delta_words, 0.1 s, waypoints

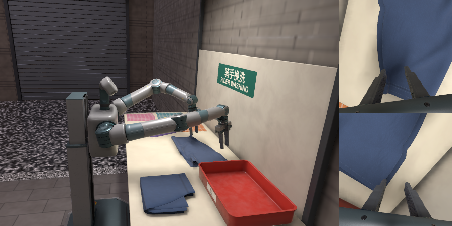R 406 677 1510, 17 98 4, 72 -15 68, 48. L 216 677 1742, 13 99 1, -77 11 -63, 48. Base. Camera 775, 1 29 96, 100 -4 0

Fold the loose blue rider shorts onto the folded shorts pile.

R left 25 up 5 away 30 tipnear 4 ccw 18 tipleft 2 open 3 L left 30 near 50 tipnear 2 ccw 17 tipright 4 open 3 B499500500
